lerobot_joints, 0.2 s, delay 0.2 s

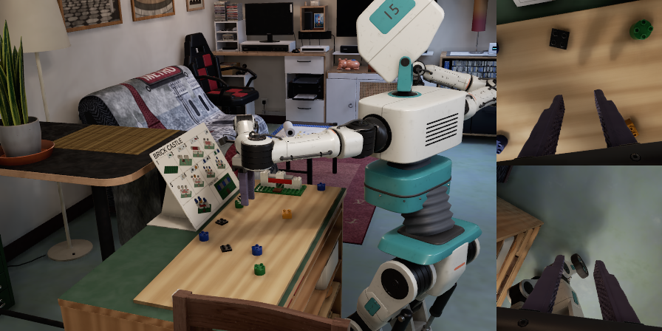R joints 134 92 -110 133 -75 108 -97, 280 -370 194, 0 0 -100, -63 -78 0, 44. L joints 94 75 -94 111 -89 90 65, 404 373 103, 1 0 -100, 49 -87 1, 44. Torso joints 330. Base. Camera -897 1406 803, 74 -59 -33, -64 -77 -4
{"right_j1.pos": 133.6, "right_j2.pos": 91.7, "right_j3.pos": -110.2, "right_j4.pos": 132.7, "right_j5.pos": -74.5, "right_j6.pos": 108.0, "right_j7.pos": -97.4, "right_grip.pos": 34, "left_j1.pos": 94.4, "left_j2.pos": 75.0, "left_j3.pos": -93.7, "left_j4.pos": 111.5, "left_j5.pos": -88.8, "left_j6.pos": 89.8, "left_j7.pos": 65.4, "left_grip.pos": 35, "t1.pos": 330.1, "forward.pos": 0.0, "left.pos": 0.0, "turn_left.pos": 0.0}

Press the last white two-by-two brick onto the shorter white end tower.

{"right_j1.pos": 133.6, "right_j2.pos": 91.7, "right_j3.pos": -110.2, "right_j4.pos": 132.7, "right_j5.pos": -74.6, "right_j6.pos": 107.9, "right_j7.pos": -97.4, "right_grip.pos": 34, "left_j1.pos": 91.8, "left_j2.pos": 91.9, "left_j3.pos": -92.5, "left_j4.pos": 111.2, "left_j5.pos": -90.5, "left_j6.pos": 89.4, "left_j7.pos": 47.9, "left_grip.pos": 35, "t1.pos": 330.2, "forward.pos": 0.0, "left.pos": 0.0, "turn_left.pos": 0.0}
